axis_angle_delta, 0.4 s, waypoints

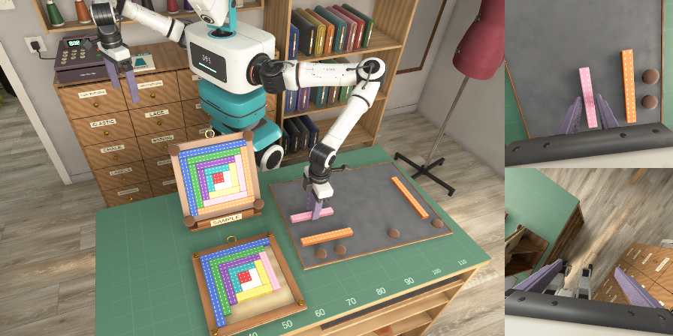R 425 -116 343, 0 0 -100, 0 -100 0, 128. L 153 542 34, -1 0 -100, 49 87 0, 35. Base. Camera 835 945 939, -51 -53 -68, -72 70 0

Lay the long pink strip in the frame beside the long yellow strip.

right position: 0.0 0.0 0.0
left position: 0.0 0.0 -0.4; rotation: 0.22 -0.97 0.03 0.5; gripper: 0.0
base: 0.0 0.0 0.0
